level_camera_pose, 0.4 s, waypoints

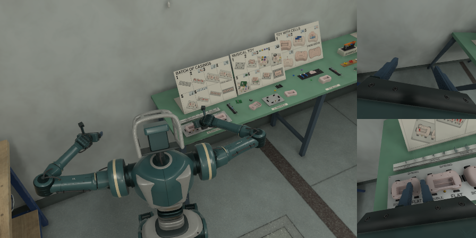R 44 1376 1415, -32 71 63, 90 3 42, 22. L -581 1271 1253, -4 56 83, 100 1 5, 92. Base. Camera 2242, -4 68 73, 100 6 0
R511844604468571563590503542022 L355818563496556583600501505092 B500500500

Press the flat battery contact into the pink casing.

R512845602468571563590502543022 L355818563495556583600500506092
